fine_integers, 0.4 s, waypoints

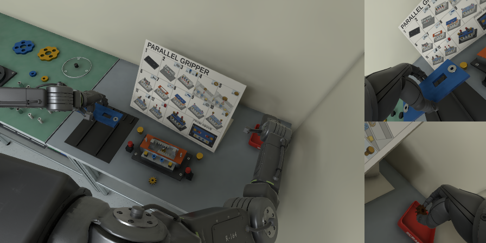R 611 -460 115, 13 0 -99, 99 -10 13, 10, tips 13 23 104, 13 54 104, 5 38 53, -9 36 47, -18 35 43. L 482 126 148, 1 0 -100, -99 15 -1, 54, tips 12 -4 105, 20 -71 106, 5 -71 105, -9 -36 47, -18 -35 43. Base. Camera 70 -265 876, 53 11 -84, 28 -96 6
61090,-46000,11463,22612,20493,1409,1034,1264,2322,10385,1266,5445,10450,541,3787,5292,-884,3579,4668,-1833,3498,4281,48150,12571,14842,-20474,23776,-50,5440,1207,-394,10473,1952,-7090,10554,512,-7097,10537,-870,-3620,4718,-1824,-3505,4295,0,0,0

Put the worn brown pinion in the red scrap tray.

64604,-48676,11497,23504,19121,1329,0,1399,3813,9950,1467,4094,9983,539,3791,5288,-855,3564,4673,-1786,3456,4314,48152,12579,14895,-20473,23780,-45,3952,1422,-3086,10154,1865,-5763,10395,486,-5776,10301,-898,-3562,4673,-1775,-3460,4292,-1,-7,-3
